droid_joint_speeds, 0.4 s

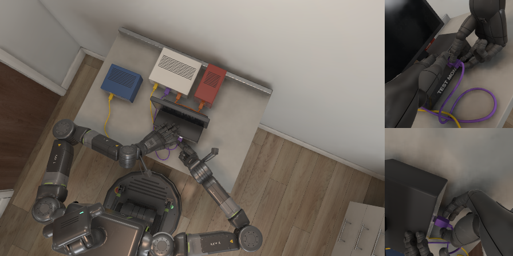R joints 77 71 -77 128 -99 53 -8, 447 -160 45, 46 84 -28, -4 -30 -95, 19, tips 15 30 124, 24 63 125, 6 65 125, -10 41 62, -21 38 57. L joints 78 18 -77 120 36 -81 59, 424 -79 38, 15 -10 -98, -79 58 -18, 30, tips 55 -104 74, 27 -143 97, 4 -155 100, -17 -144 98, -40 -123 85. Torso joints 214. Base. Camera 343 -252 1363, 14 4 -99, 29 -96 0

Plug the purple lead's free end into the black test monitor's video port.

[0.00, 0.01, 0.00, 0.00, 0.00, 0.00, 0.00, 0.85, -0.001, 0.010, 0.000, 0.000, -0.009, 0.000, -0.001, -0.018, 0.000, 0.000, -0.003, 0.008, -0.001, -0.001, 0.005, 0.00, 0.00, 0.00, 0.00, 0.00, 0.00, 0.00, 0.84, 0.000, 0.000, 0.000, -0.001, 0.004, 0.004, 0.003, -0.001, 0.002, -0.003, -0.002, -0.003, 0.000, 0.000, 0.000, 0.000, 0.000, 0.000, 0.000]
